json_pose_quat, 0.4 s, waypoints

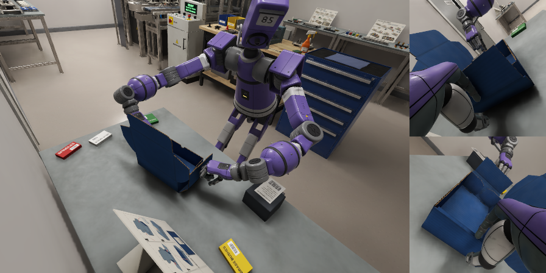R 629 -159 92, 11 9 -99, -7 99 8, 17, tips 15 23 125, 15 67 125, 6 44 74, -10 40 65. L 597 189 87, 23 -33 -92, -24 89 -38, 17, tips 15 -24 124, 15 -69 126, 6 -43 74, -10 -40 66. Base. Camera 1041 478 739, -63 -45 -63, -65 76 10
{"right": {"position": [0.629, -0.159, 0.092], "rotation": [0.057, -0.034, 0.997, 0.042], "gripper": 0.017, "thumb": [0.015, 0.023, 0.125], "index": [0.015, 0.067, 0.125], "middle": [0.006, 0.044, 0.074], "ring": [-0.010, 0.040, 0.065]}, "left": {"position": [0.597, 0.189, 0.087], "rotation": [0.090, -0.140, 0.969, -0.183], "gripper": 0.017, "thumb": [0.015, -0.024, 0.124], "index": [0.015, -0.069, 0.126], "middle": [0.006, -0.043, 0.074], "ring": [-0.010, -0.040, 0.066]}, "base": [0.000, 0.000, 0.000]}

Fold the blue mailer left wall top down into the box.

{"right": {"position": [0.629, -0.162, 0.074], "rotation": [0.052, -0.032, 0.998, 0.026], "gripper": 0.021, "thumb": [0.015, 0.023, 0.124], "index": [0.014, 0.077, 0.127], "ring": [-0.010, 0.040, 0.066]}, "left": {"position": [0.606, 0.137, 0.102], "rotation": [0.076, -0.068, 0.976, -0.194], "gripper": 0.018, "thumb": [0.016, -0.024, 0.125], "index": [0.014, -0.070, 0.126], "middle": [0.006, -0.044, 0.074]}}
